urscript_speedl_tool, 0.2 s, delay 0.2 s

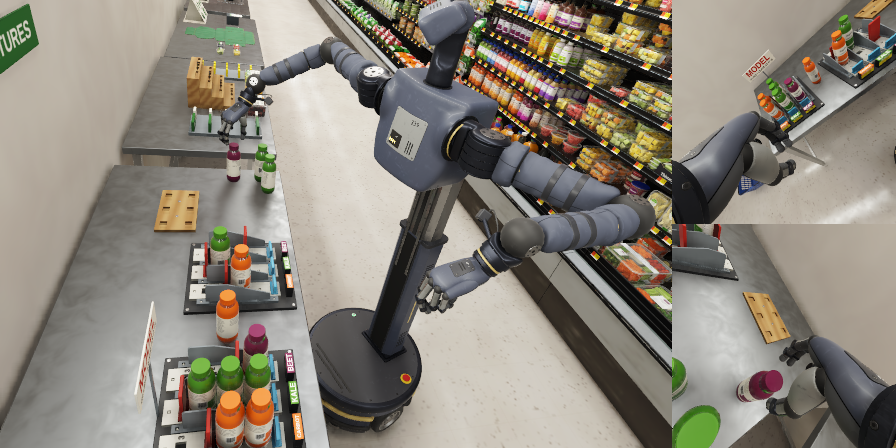R -279 739 1480, -1 100 0, -67 -1 -74, 61, tips 15 9 124, 23 84 126, 6 85 126, -10 40 66, -21 39 60. L 302 603 589, 1 100 0, 99 -1 16, 18, tips 15 -30 124, 24 -64 125, 6 -63 125, -10 -41 66, -21 -39 59. Base. Camera 921, 9 59 80, 99 -16 0

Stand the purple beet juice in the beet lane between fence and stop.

speedl(in_tool([0.005, 0.004, 0.074, -0.02, 0.04, -0.04]), a=5) # right
rq_move(161) # right
set_thumb([0.000, 0.027, 0.000]) # right
set_index([0.000, -0.027, 0.000]) # right
set_middle([0.000, -0.023, 0.000]) # right
set_ring([0.000, 0.000, 0.000]) # right
set_little([0.000, 0.000, 0.000]) # right
speedl(in_tool([0.000, 0.000, 0.000, 0.00, 0.00, 0.00]), a=5) # left
rq_move(206) # left
set_thumb([0.000, 0.000, 0.000]) # left
set_index([0.000, 0.000, 0.000]) # left
set_middle([0.000, 0.000, 0.000]) # left
set_ring([0.000, 0.000, 0.000]) # left
set_little([0.000, 0.000, 0.000]) # left
set_base([0.000, 0.000, 0.00])
